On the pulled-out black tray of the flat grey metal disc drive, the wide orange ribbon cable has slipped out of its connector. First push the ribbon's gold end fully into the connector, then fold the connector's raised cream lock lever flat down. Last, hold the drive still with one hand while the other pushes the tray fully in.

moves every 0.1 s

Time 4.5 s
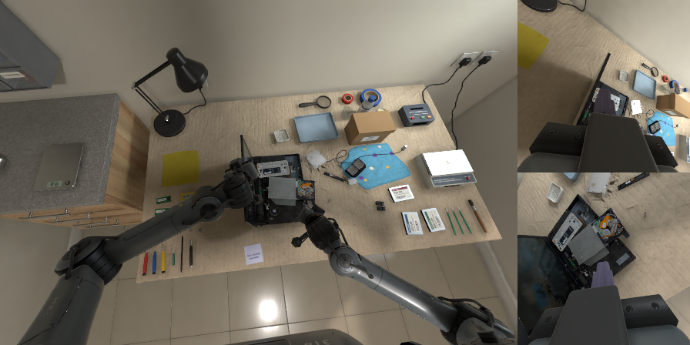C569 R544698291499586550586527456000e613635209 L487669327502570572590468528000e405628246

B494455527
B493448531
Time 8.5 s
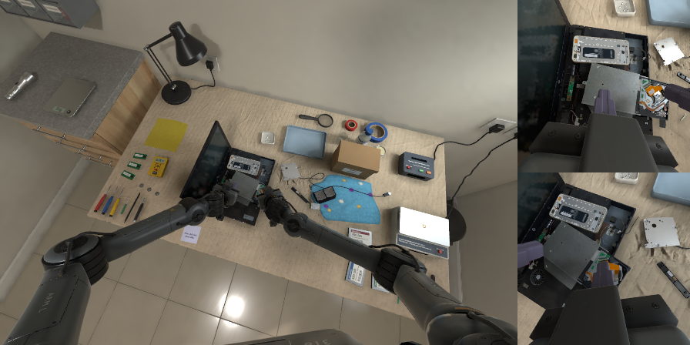C569 R507722315483581556596500529000e587645239 L474721320525579556592500460000e401624246

L500500500
hold
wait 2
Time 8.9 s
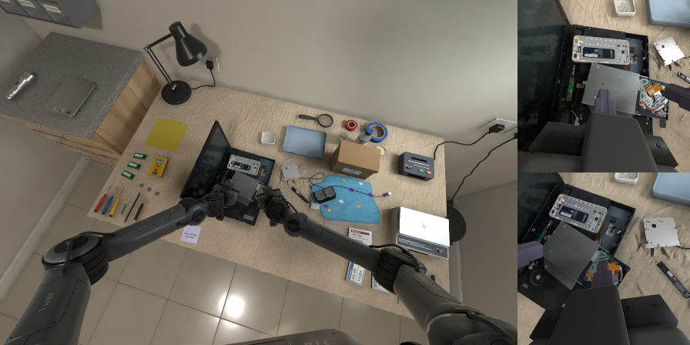C569 R507722315483581556596500529000e587645239 L474721321525579556592500460000e401624246

R499504503500501500500 L501504505
R498509506 L503509510
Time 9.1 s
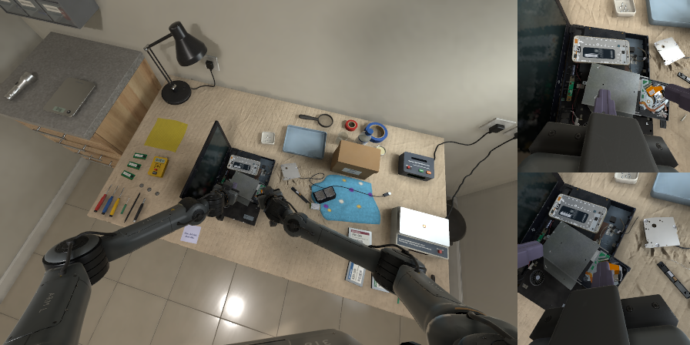C569 R507723316483581556596500529000e587645240 L474722321524579556592500460000e402625247

R497513509500501500500 L505514513500501500500
R497515510500502500500 L505516515
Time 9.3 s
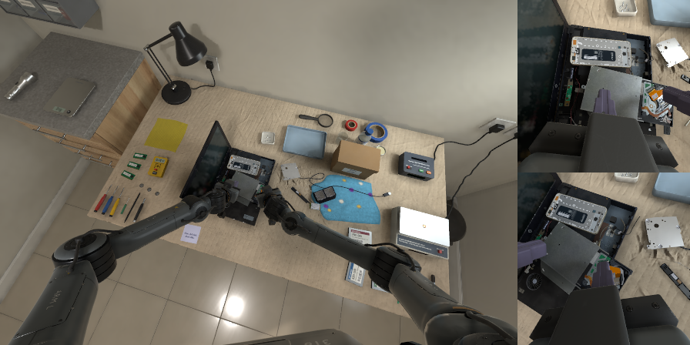C569 R506726318484581557596500528000e584645240 L475725324525579556592500460000e406626248

R498512507 L504513512500501500500
R499508504 L502509507
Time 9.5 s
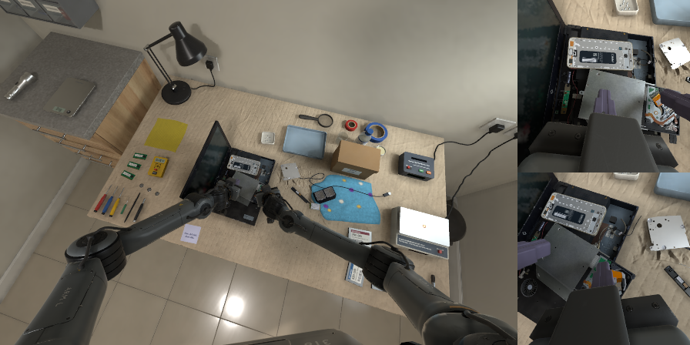C569 R506728320485581557596500526000e581646241 L476728327525579556591500459000e410627249

R499507501 L501508502
R500506500e498499504 L500506500
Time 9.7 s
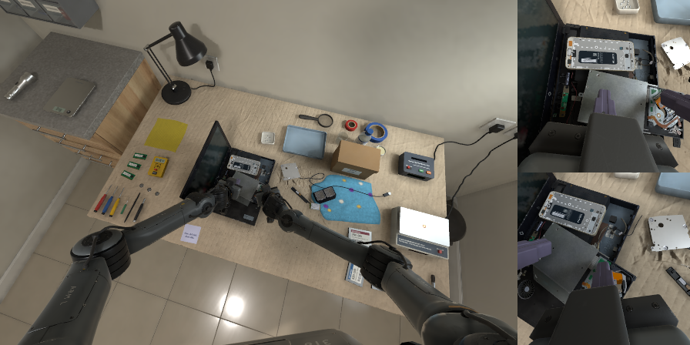C569 R506730320484581557596500527000e580646241 L476730328525579556591500459000e412628250

R500504500 L500505499
R501502501 L500505500
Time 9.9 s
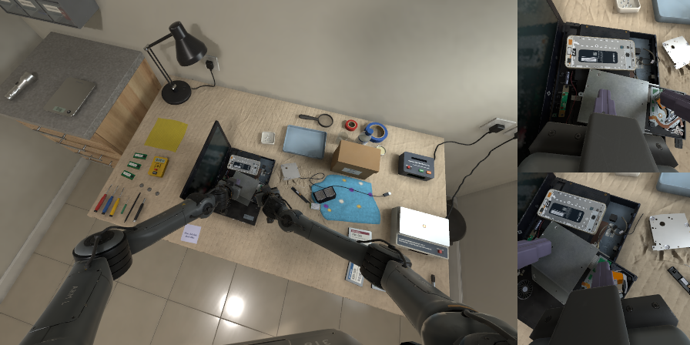C569 R505731320484581557596500527000e580646242 L477730328525579556591500459000e413628249

R500502500
R501502500
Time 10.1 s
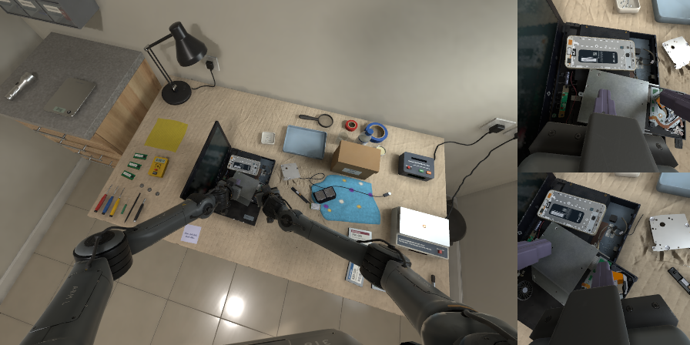C569 R505731320484581557596500526000e580646242 L477730328526579556591500459000e413628249

R501502501
R501502501
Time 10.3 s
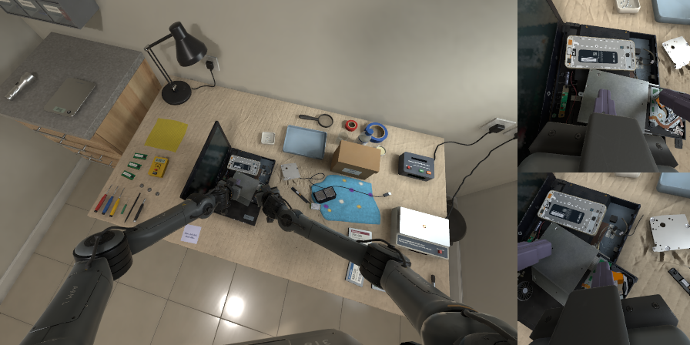C569 R505731321484581557596500527000e580646242 L477730328526579556591500459000e413628249

R501502502
hold
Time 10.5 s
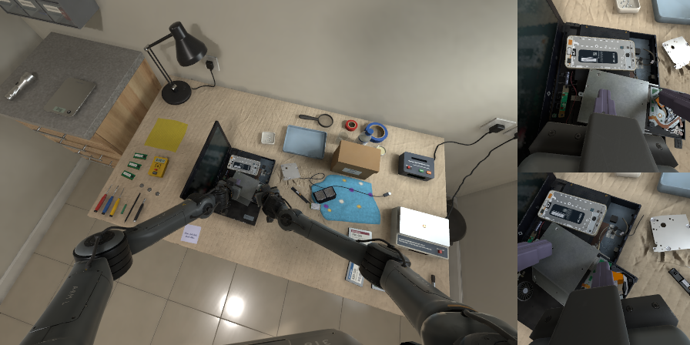C569 R505731321484581557596500527000e579646243 L477730328526579556591500459000e413628249

R502502502
hold
hold
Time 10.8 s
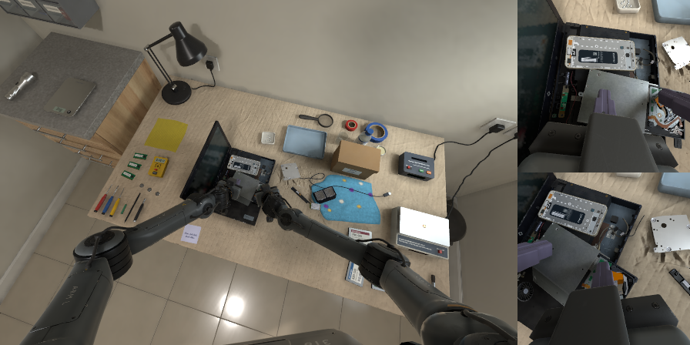C569 R505731321484581557596500527000e579646243 L477730328526578556591500459000e413628249

hold
R502498502
R502495503
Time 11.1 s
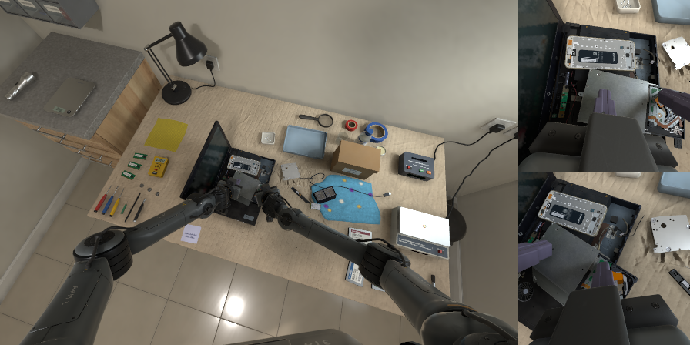C569 R505731321484581557596500527000e579646243 L477730328526578556591500459000e413628249

R501494506
R500496508
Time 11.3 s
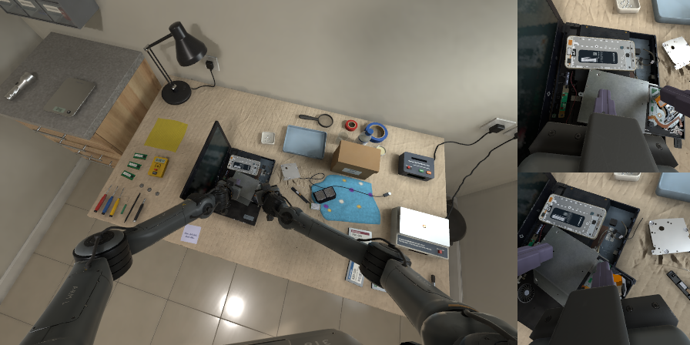C569 R505729323484581557596500527000e580645243 L477730328526579556591500459000e413628249

R500499508
R500501506
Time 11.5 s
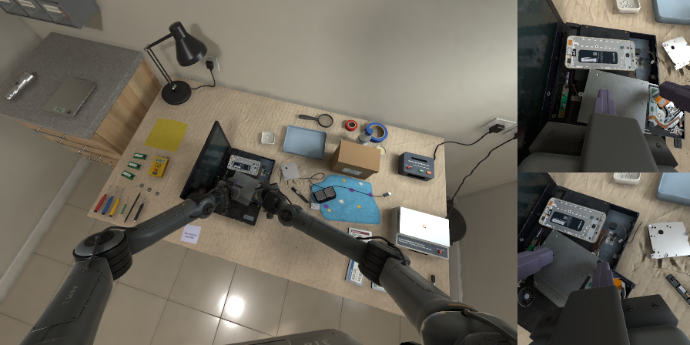C569 R505729325484581557596500527000e579645244 L477730328526579556591500459000e413628249

R500503504
R500504501
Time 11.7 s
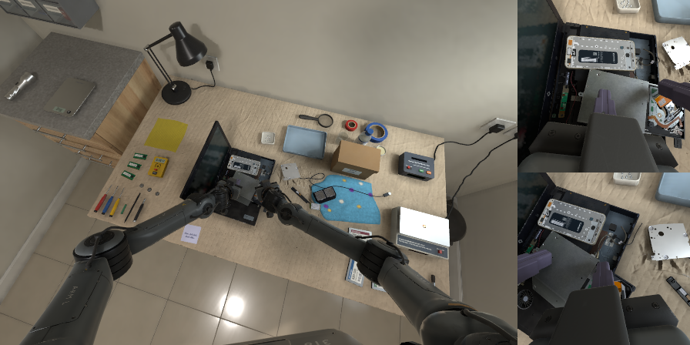C569 R505730326485581557596500527000e578645245 L477730328526579556591500459000e413628249

R500502499
R501501497
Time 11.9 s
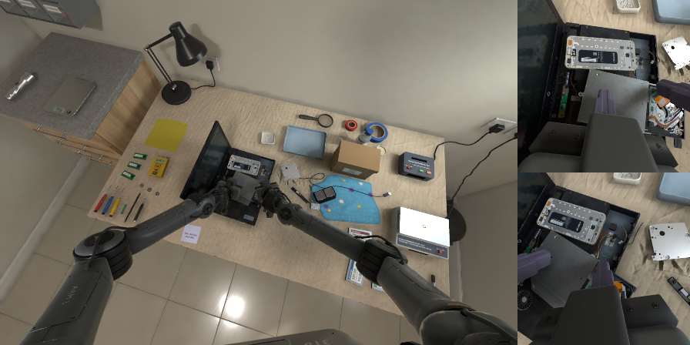C569 R505730325484581557596500527000e578645245 L477730328526579556591500459000e413628249

R501500497
R500500498
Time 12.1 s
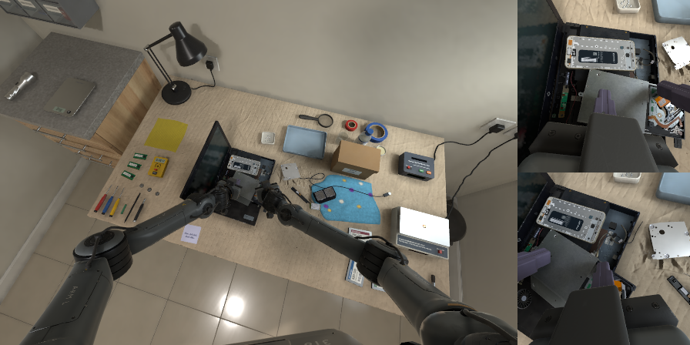C569 R505730325484581557596500527000e578645244 L477730328526579556591500459000e413628249

R499500498
R499500497
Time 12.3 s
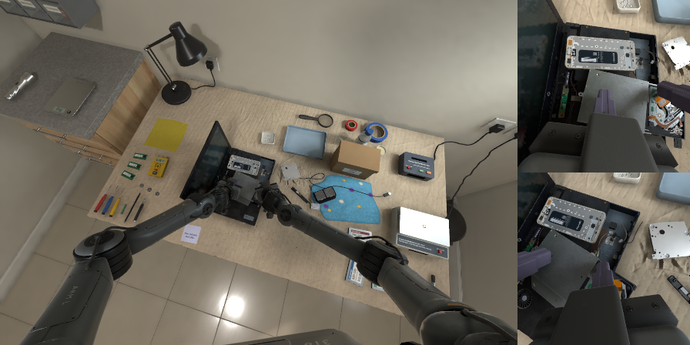C569 R505730325485581557596500527000e578645244 L477730328526579556591500459000e413628249

R499500497
R499501497
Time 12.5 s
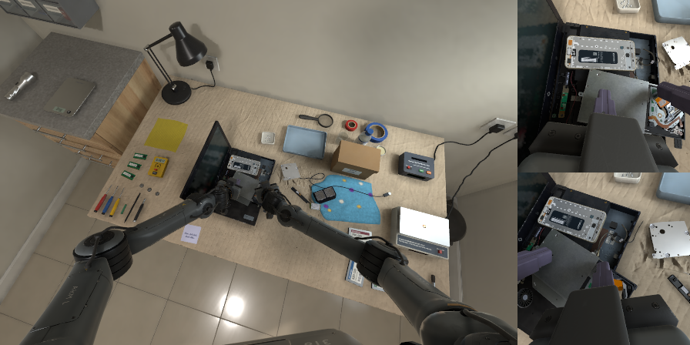C569 R505730324485581557596500527000e578645244 L477730328526579556591500459000e413628249

R499501497
R499501497
